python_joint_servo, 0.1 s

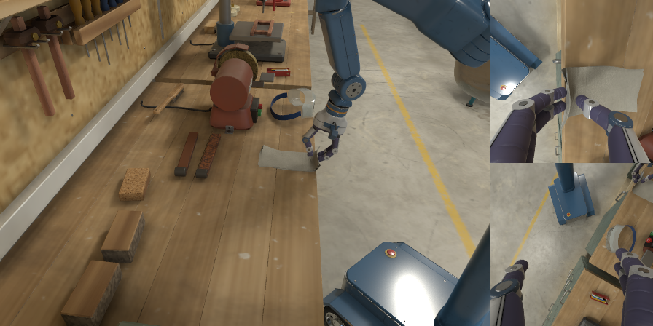R joints 127 -13 38 10 -102 -66, 621 -94 1229, -25 0 -97, 23 97 -6, 126, tips 0 -75 146, 12 74 147, -12 74 147. L joints 126 32 135 -142 -35 -21, 374 325 885, 17 16 -97, 70 67 24, 13, tips 0 15 146, 12 -15 147, -12 -15 147. Torso joints 822. Camera -186 1029 1491, 64 -49 -59, -61 -79 0
right.servo_j([2.214, -0.226, 0.660, 0.175, -1.775, -1.149])
right.gripper.move(0.126)
right.move_thumb(0.000, -0.075, 0.146)
right.move_index(0.012, 0.074, 0.147)
right.move_middle(-0.012, 0.074, 0.147)
left.servo_j([2.192, 0.555, 2.358, -2.478, -0.609, -0.361])
left.gripper.move(0.013)
left.move_thumb(0.000, 0.015, 0.146)
left.move_index(0.012, -0.015, 0.147)
left.move_middle(-0.012, -0.015, 0.147)
torso.move(0.822)

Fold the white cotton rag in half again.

right.servo_j([2.213, -0.225, 0.659, 0.174, -1.775, -1.149])
left.servo_j([2.205, 0.582, 2.336, -2.399, -0.558, -0.462])
left.gripper.move(0.004)
left.move_thumb(0.000, 0.010, 0.146)
left.move_index(0.012, -0.010, 0.147)
left.move_middle(-0.012, -0.010, 0.147)
